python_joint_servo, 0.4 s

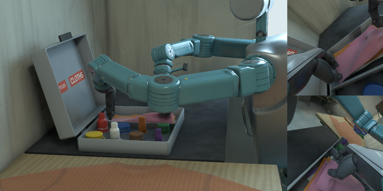R joints 113 -5 -90 77 113 -59 -33, 450 178 60, 1 0 -100, -33 94 0, 24, tips 15 27 124, 21 67 125, 4 66 125. L joints 102 50 -74 77 108 -72 -42, 633 262 58, 0 0 -100, -41 91 0, 24, tips 15 -27 124, 21 -66 126, 4 -67 125. Torso joints 127. Base. Camera -146 1637 540, 41 -88 -25, -91 -42 -3
right.servo_j([1.972, -0.083, -1.563, 1.340, 1.978, -1.027, -0.572])
right.gripper.move(0.024)
right.move_thumb(0.015, 0.027, 0.124)
right.move_index(0.021, 0.067, 0.125)
right.move_middle(0.004, 0.066, 0.125)
left.servo_j([1.780, 0.879, -1.288, 1.343, 1.879, -1.258, -0.734])
left.gripper.move(0.024)
left.move_thumb(0.015, -0.027, 0.124)
left.move_index(0.021, -0.066, 0.126)
left.move_middle(0.004, -0.067, 0.125)
torso.move(0.127)
base.move(0.000, 0.000, 0.000)

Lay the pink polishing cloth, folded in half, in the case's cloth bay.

right.servo_j([2.016, -0.079, -1.509, 1.325, 2.009, -1.088, -0.556])
right.gripper.move(0.025)
right.move_index(0.021, 0.066, 0.126)
right.move_middle(0.004, 0.067, 0.126)
left.servo_j([1.840, 0.858, -1.263, 1.320, 1.885, -1.329, -0.706])
left.move_thumb(0.015, -0.027, 0.125)
left.move_middle(0.004, -0.067, 0.126)
